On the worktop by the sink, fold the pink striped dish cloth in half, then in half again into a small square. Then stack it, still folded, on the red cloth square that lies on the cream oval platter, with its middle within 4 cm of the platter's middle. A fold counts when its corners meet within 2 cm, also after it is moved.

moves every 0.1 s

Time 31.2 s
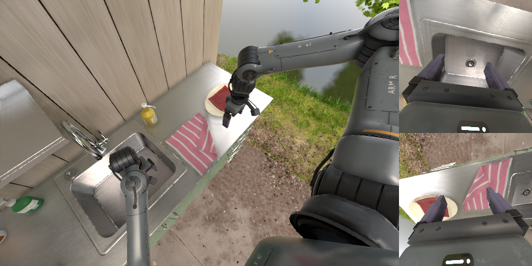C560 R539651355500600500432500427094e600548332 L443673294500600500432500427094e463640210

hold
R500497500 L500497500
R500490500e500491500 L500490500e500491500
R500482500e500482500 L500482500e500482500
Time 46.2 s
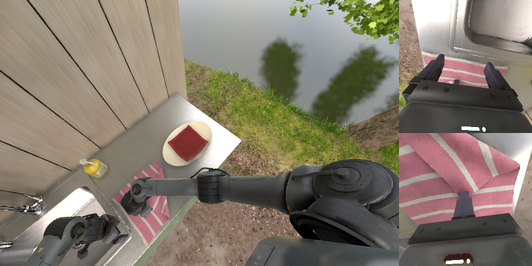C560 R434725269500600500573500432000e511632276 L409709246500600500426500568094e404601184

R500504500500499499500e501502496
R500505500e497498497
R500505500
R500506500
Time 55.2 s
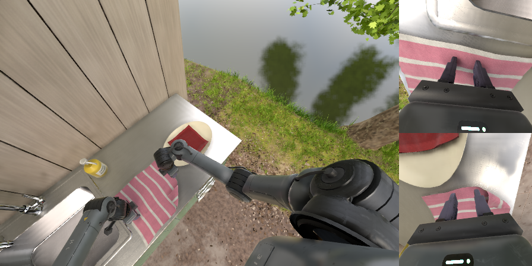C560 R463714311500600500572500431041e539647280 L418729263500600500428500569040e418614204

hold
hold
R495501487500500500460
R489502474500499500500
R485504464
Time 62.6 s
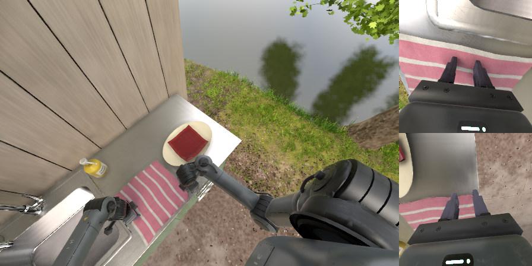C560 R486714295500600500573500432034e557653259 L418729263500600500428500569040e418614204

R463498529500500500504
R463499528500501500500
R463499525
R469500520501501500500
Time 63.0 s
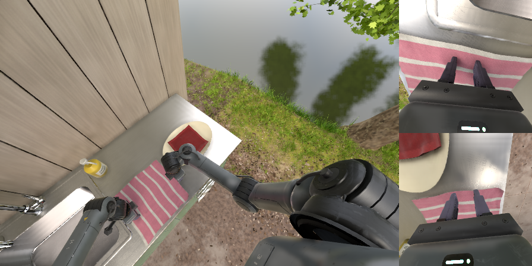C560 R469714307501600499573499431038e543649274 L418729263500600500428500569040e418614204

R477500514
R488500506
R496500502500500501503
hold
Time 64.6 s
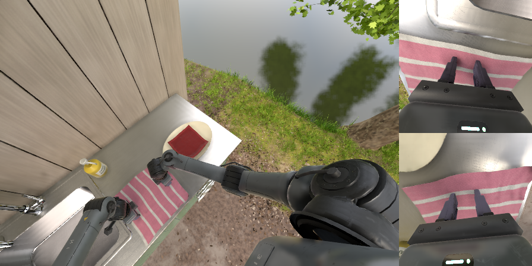C560 R455724302501600499572499431041e534644284 L418729263500600500428500569040e418614204

R498513497 L500503499
R499513498
R499511499500500501489 L500503499500500500490
R499506499
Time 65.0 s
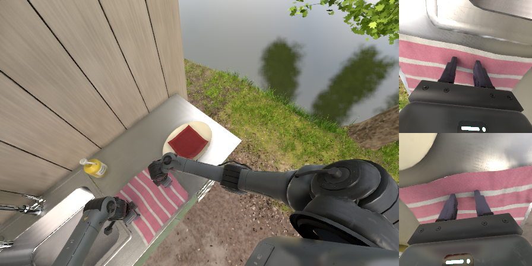C560 R454729302500600500572500431041e533643285 L418729263500600500428500569040e419614204

R500504498500500500490 L499503498500500500490
L499503497
R500503497 L499503496500500500490
R500503497 L499503496500500500490
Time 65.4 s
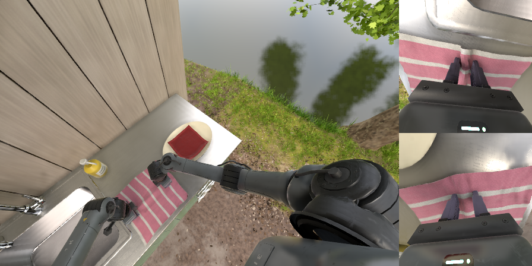C560 R453729301500600500572500431031e533643285 L417729262500600500428500569022e418614204

R500504496500500500490 L499503496500500500490
R500504496500500500490 L499503496500500500490
R500503496499499500490 L499503496499500500491
R500503497500500500490 L499503497499500500495
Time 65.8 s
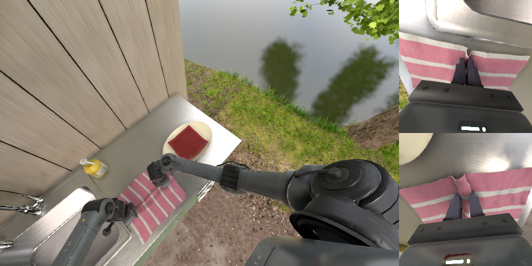C560 R453729301500600500573500431015e532643284 L416729262500600500428500569006e418614203

R501504498500500500490 L500503498500500500495
R502504498500500500493
R502503499500500500494
hold
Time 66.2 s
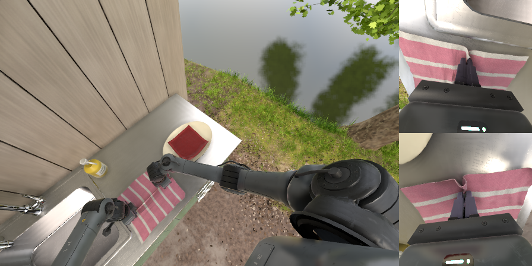C560 R452729301500600500573500431008e532643284 L416729262500600500428500569002e418614203

hold
R501491499 L501490499
R500478500499500499500 L500477500499500501500
R495466503500500500500 L495465505500500502500e485480496
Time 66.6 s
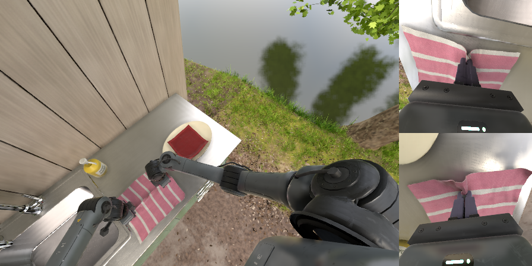C560 R452722301500600499573500431007e532643283 L416722262499600500428500569002e415611202

R491459507501500501500 L491459508501500501500e484476495
R487456512502500502500 L486456511502500502500e486476496
R482455517504500503500 L482456516503500503500e488477498
R479457521504500504500 L478458520504500504500e490477501
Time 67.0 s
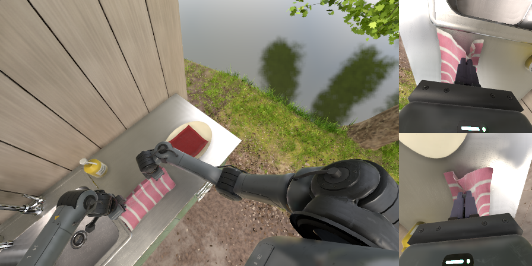C560 R446703307496600504573506431007e529643280 L409702268495600504428494569002e409601200

R478460522504500505500 L477460521504500505500
R478465521506500506500 L478465520506500507500
R484474516508500508500 L483475515507500508500
R502496499509500509500 L501496498508500509500
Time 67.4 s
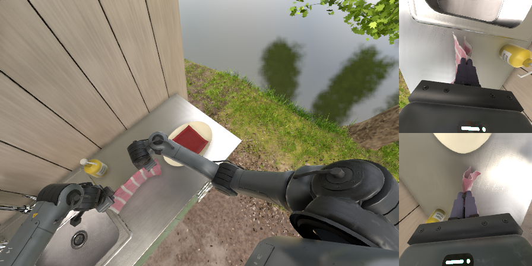C560 R438689314485598514571521433007e526640284 L401689276484598514429479568002e406593199

R520516483508500508500 L520515482508500509500
R530524472507500508500 L530524471507500508500
R530522472507500508500 L530522472507500508500
R528524474507499508500 L528523475508500508500e500514477
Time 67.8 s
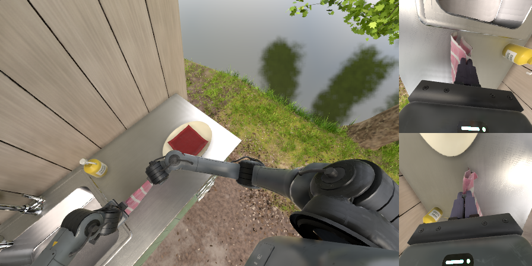C560 R450698303473593525568537436007e548646290 L413698264472593525433463564002e403599187

R527528475507499508500 L527527475507500507500
R526530476506500507500 L525529477506500506500
R526530477505500506500 L524530478506500506500
R524528479504500505500 L523528479505500506500
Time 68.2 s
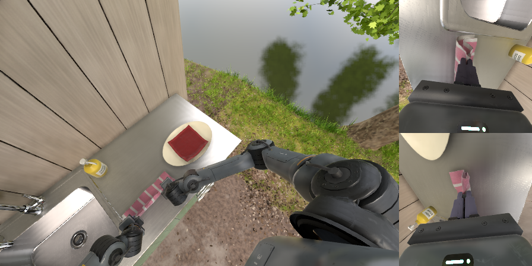C560 R459710294465588533564548440007e560638306 L423710255464588532437452561002e405606180

R523527481504500504500 L522525480504500505500e505509504
R522526481503500504500 L521524481504500504500
R521525481503500504500 L519524482504500503500
R519522483 L518521484503500502500
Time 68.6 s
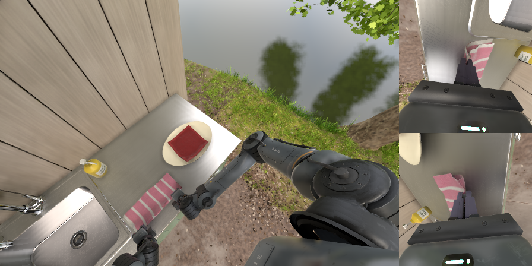C560 R470722284459583538560556443007e557634311 L434722245459583538440444557002e408611183

R514516487501499501500 L513516487502500502500
R508509493501500501500 L507509493e505507503
hold
hold
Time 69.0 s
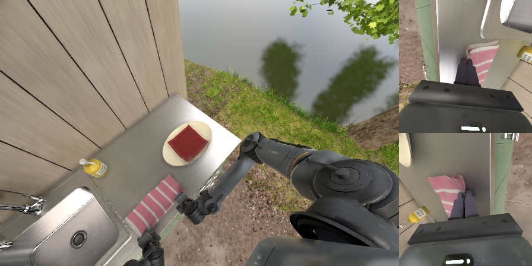C560 R473725282458582539560557443007e555634311 L436725243457582539441442556002e410613185

hold
hold
hold
hold
Re506504496
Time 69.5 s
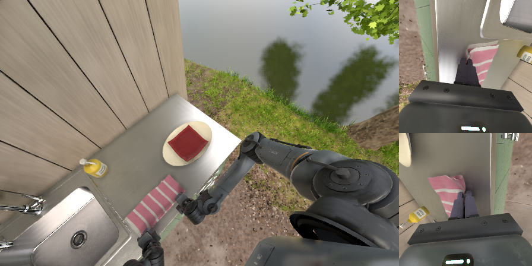C560 R473725282458582539560557443007e555634311 L436725243457582539441442556002e410613185

Re513510490
Re518513485
Re518513482
Re518513480
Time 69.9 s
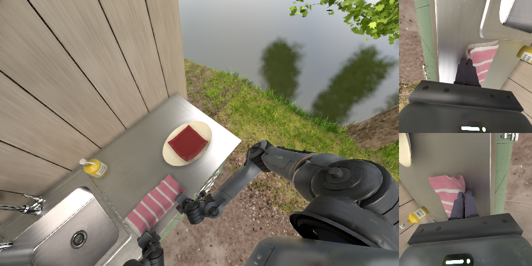C560 R473726282459582538560557443007e562640305 L436725243457582539441442556002e410613185

Re517513478
Re517513477
R499499500500500500500e515512477 L500499500
R498493501498500498500e512507485 L499493502497500497500
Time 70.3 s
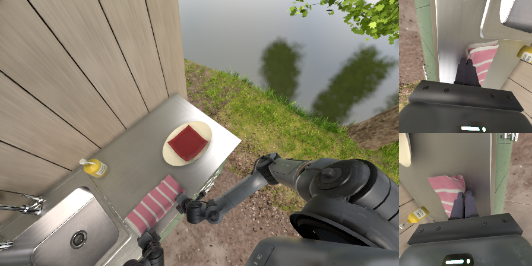C560 R473725282459583538560556443007e569645295 L437725243458582538440443557002e410613185

R496485503496500495500 L496485504495500494500
R493478506494500493500 L493479506494500493500
R491475507493500492500 L492476508493501492500
R488472510492499491500 L489473510492501491500e495494490
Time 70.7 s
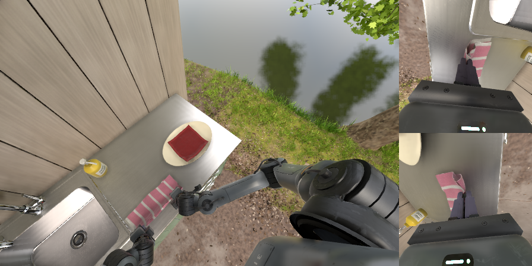C560 R470715284469590529566543438007e573646291 L434715246469590530435457562002e407612175

R484469513492500491500 L484470513491500491500e494490502
R482468517492500491500 L480468516491500491500e494487511
R480467520492500492500 L479467518492500491500e494483517
R479469522493501491500 L478468519492500492500
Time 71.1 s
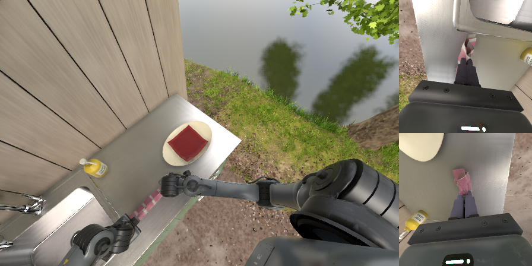C560 R463703290479596518570528435007e564652273 L426703252480596520431472566002e405606178

R478470523493501491500 L478470521491500491500
R477471522492500491500 L477472521490500491500
R478474520491500490500 L479474520490500490500e499478532
R481479517492500491500 L482480517492500491500e500475531
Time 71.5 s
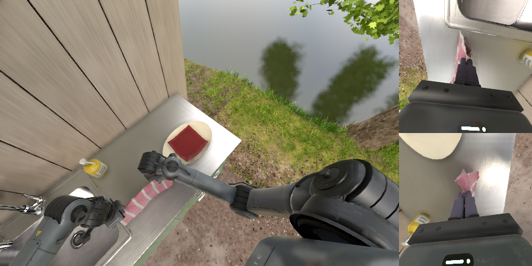C560 R453690300493600506573509432007e541650267 L417690261494600506428491569002e404597190

R485484514494500493500 L485484514494500493500e501477527
R493491508497500496500 L493492507496500496500e502488517
R498497502 L498498502e501496506
hold
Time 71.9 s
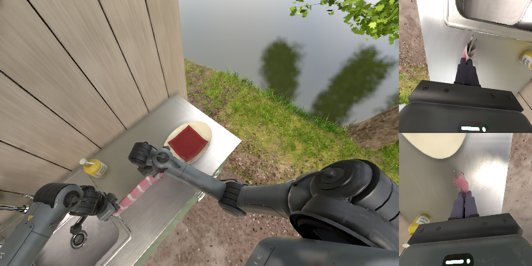C560 R449686304500600500573500432007e531646269 L413686265501600500428500569002e404591197

R500501500 L500500500
hold
L500500500
hold
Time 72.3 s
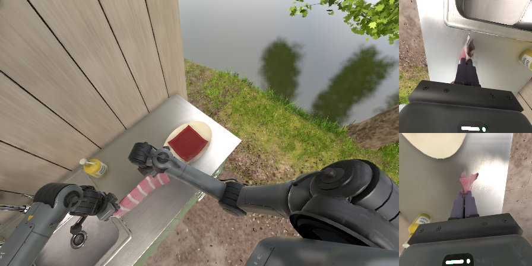C560 R449686304500600500573500432007e531646269 L413686265500600500428500569002e404591198

hold
hold
hold
hold
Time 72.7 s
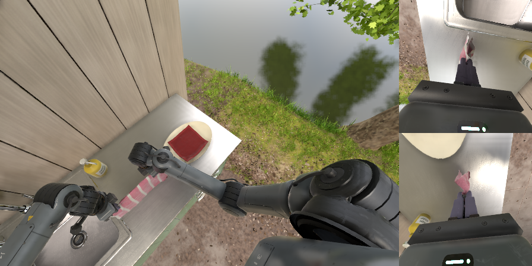C560 R449686304500600500573500432007e531646269 L413686265500600500428500569002e404591197

hold
hold
hold
hold
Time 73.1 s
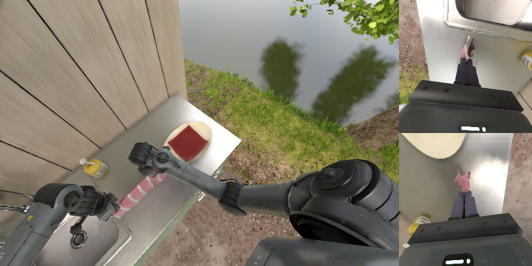C560 R449686304500600500573500432007e531646269 L413686265500600500428500569002e404591197

hold
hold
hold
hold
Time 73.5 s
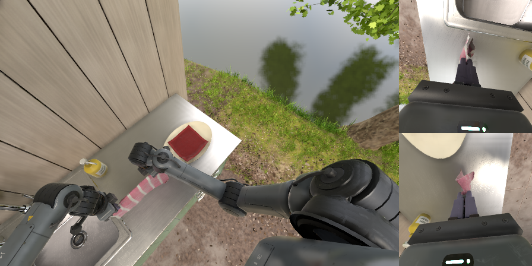C560 R449686304500600500573500432007e531646269 L413686265500600500428500569002e404591197

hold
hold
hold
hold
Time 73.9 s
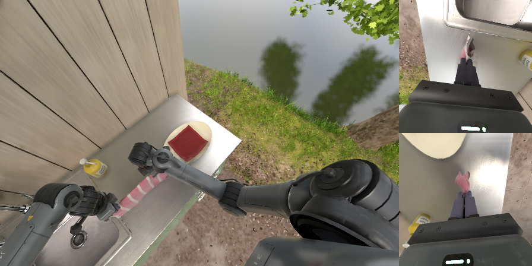C560 R449686304500600500573500432007e531646269 L413686265500600500428500569002e404591197

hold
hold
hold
R493500508 L493500509501500501500
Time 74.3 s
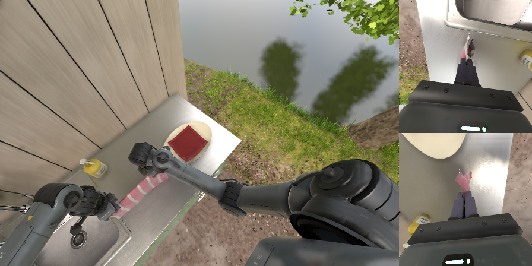C560 R449686304500600500573500432007e531646269 L412686265500600500428500569002e404591197

R487500518 L486500518503500503500
R482500525501501501500 L482500524504500505500
R482501525502501502500 L481501524505500506500
R484502525502500502500 L483502523506499507500
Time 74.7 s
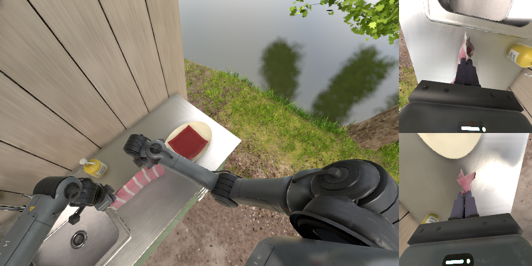C560 R441687315498600502573502431007e525642275 L404686276493599507428490569002e406591202

R486503522502500502500 L486504520507499508500
R493506512502500502500 L493507512508500509500
R502509501503500503500 L500510501508500509500
R512515488503500503500 L511515488509500509500
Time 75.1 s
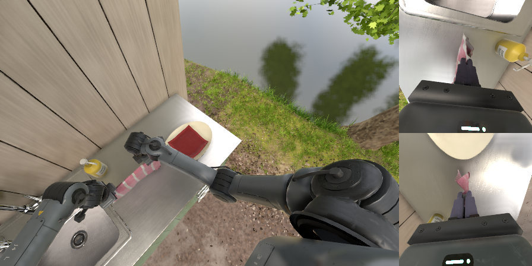C560 R440690318495600505573508432007e524640279 L402690279480596519430472566002e406593201

R519518479502500503500 L519518478509500510500
R520518472502500502500 L520518471508500509500e493510468
R518517470502500502500 L518517469508500508500e494508469
R517518472502500502500 L517518471508500508500
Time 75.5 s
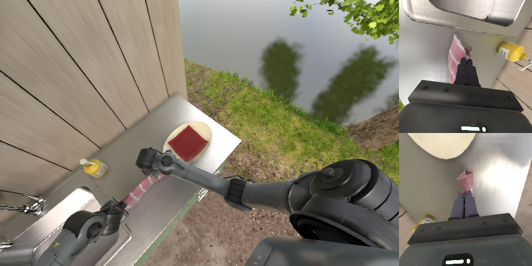C560 R447697308491599508572512432007e536648272 L410697269468590529434457562002e403598187

R520521475502501502500 L521521474508500508500
R521523479502501502500 L522523478507500508500
R521525480502500502500 L521525479507500508500e504510498
R520525481 L520525480507500507500e504506507
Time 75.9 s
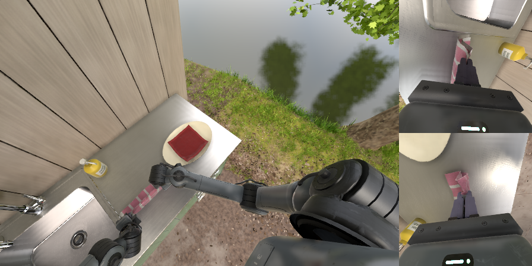C560 R457708296488599512572517432007e550652269 L420708257457581540441441556002e404603181

R520524482501500502500 L520524482506500506500
R518522484 L518522483505500505500e509512513
R519521484501500501500 L518522484504500504500e511517510
R517520484501500501500 L517521484503500504500e513520509
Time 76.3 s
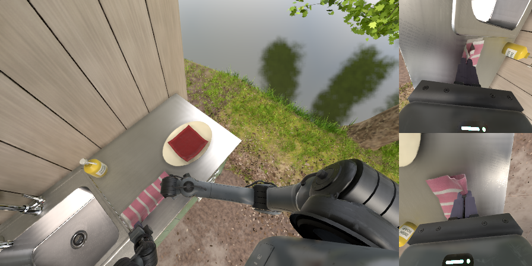C560 R464717289486598513571519432007e561653269 L427717250452575545445434552002e408608186

R518521485501500501500 L517520485503500504500e516522510
R516519487 L515518486503500503500e516521508
R513515488 L512515489503500502500e514517506
R507508493 L506508494e508510504
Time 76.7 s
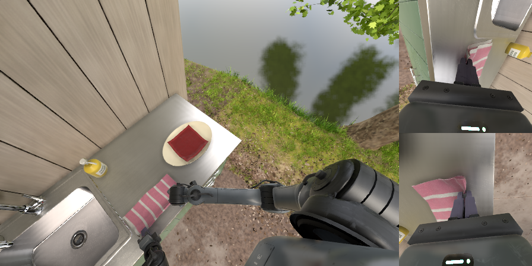C560 R471725283485598514571520432007e567653270 L434725244449571548448430549002e414617189

Le503504501
hold
hold
hold
R500500501500500500513 L500500500500500500518
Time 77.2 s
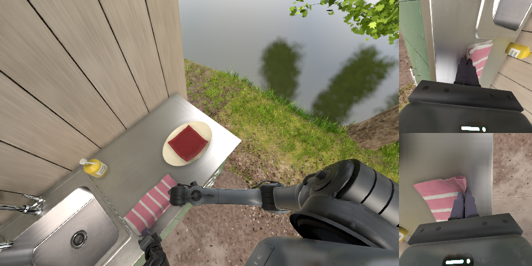C560 R471725283485598514571520432007e568653270 L435726244448571548449429549002e415618189

hold
hold
hold
hold
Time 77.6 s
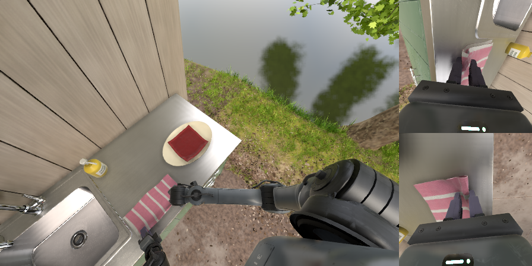C560 R471725283485598514571520432020e568653270 L435726244448571548449429549020e415618189

hold
R500498499 L501499499
R503490496 L507493494e500500499
R506481493500500500505 L513486489500500500504e500503492
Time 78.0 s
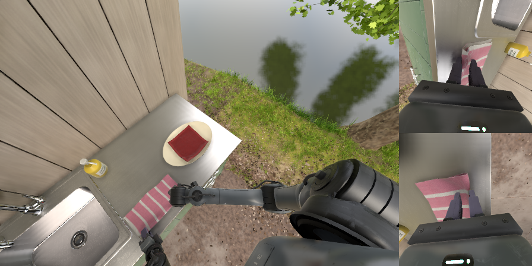C560 R472722282485598514571520432020e569653270 L437723242448571548449429549020e415618189

R506478492500503500500 L509478484e498504483
R503480491499508500510 L501472482500500500508e494501477
R498485490498513500500 L490473479e492496474
R496490490498517500509 L484478478500500501506e491493471
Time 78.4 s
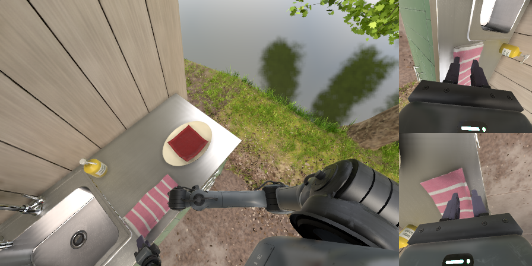C560 R473714278487598514560519422035e571653269 L436712233449571548448430549032e412618179

R494493491498518500500 L482483478e492493467
R494496491497518499503 L483487479501500500503e493493462
R494497491497518499500 L483489479e495491461
R494497490497518500504 L483490480500500501503e496489463
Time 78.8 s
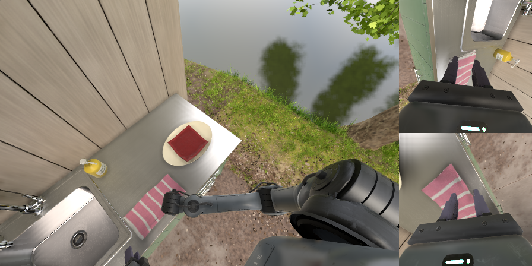C560 R471712274491599513539516409038e566653269 L429707225448571548448430549035e408614163

R494498492498518500500 L483491482e497488465
R494499492498517500500 L486493483e498488468
R496499495498511500500 L491495490e499492480
L497498497
